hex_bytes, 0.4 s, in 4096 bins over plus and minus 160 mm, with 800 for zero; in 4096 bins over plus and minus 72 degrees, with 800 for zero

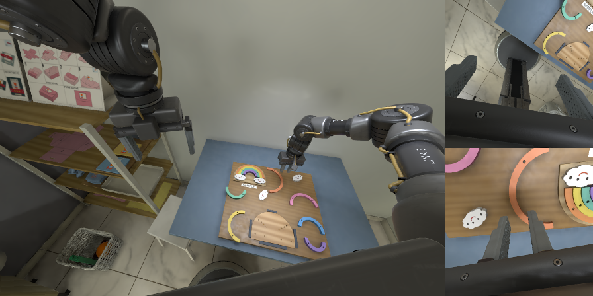R 333 654 456, 0 100 -1, -100 0 8, 25. L -133 255 231, 0 100 0, 99 0 16, 110. Base. Camera 1604, 0 73 69, 100 0 0

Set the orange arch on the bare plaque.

7F97A1A3380180081AC4C800800800800800800000800800800
